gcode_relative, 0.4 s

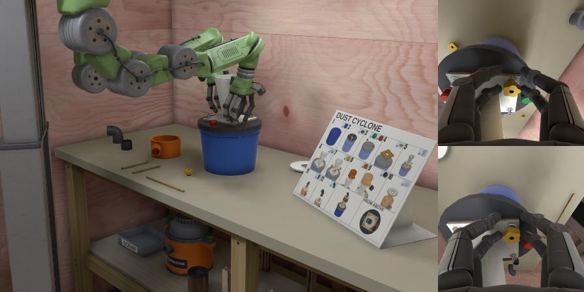R 559 136 209, -13 17 -98, -80 -61 0, 30, tips 18 -23 147, 18 23 147, -18 24 147, -18 -24 147. L 552 315 210, 14 -15 -98, 77 64 1, 30, tips 18 23 147, 18 -23 146, -18 -23 147, -18 24 147. Base. Camera 109 -1577 594, 21 94 -27, 98 -22 0

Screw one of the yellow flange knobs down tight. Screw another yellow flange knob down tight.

T1 G91 G1 X-10.1 Y-3.9 Z-0.2 A-0.4 B0.4 C-36.0 S0.4
T1 M100 (thumb) 0.0 19.4 -11.3
T1 M100 (index) 0.0 -29.8 -17.4
T1 M100 (middle) 0.0 -29.3 -17.0
T1 M100 (ring) 0.0 29.7 -17.2
T2 G91 G1 X10.4 Y4.2 Z-0.1 A-0.4 B0.1 C-36.7 S0.0
T2 M100 (thumb) 0.0 -18.7 -10.3
T2 M100 (index) 0.0 28.3 -15.4
T2 M100 (middle) 0.0 28.2 -16.3
T2 M100 (ring) 0.0 -28.9 -15.7
